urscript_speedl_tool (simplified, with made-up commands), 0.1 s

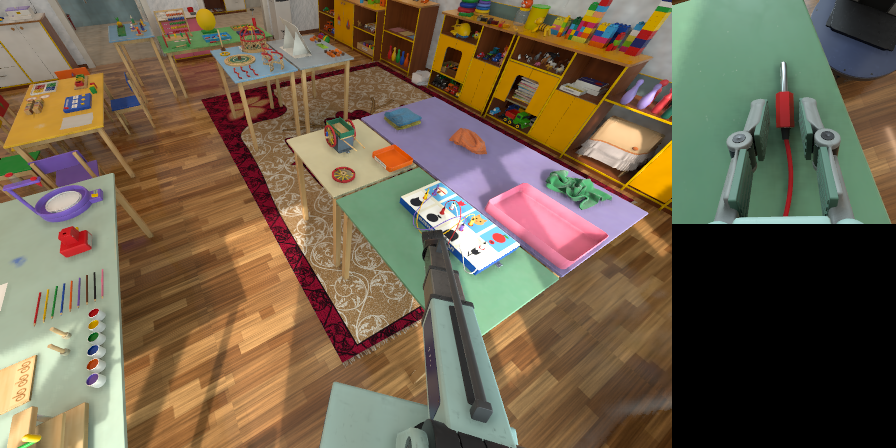R 382 922 435, 17 72 -68, -97 0 -24, 25. Base. Camera 944, 0 75 66, 100 0 0

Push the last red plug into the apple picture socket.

speedl(in_tool([0.000, 0.000, 0.000, 0.00, 0.00, 0.00]), a=5)
rq_move(248)
set_base([0.000, 0.000, 0.00])
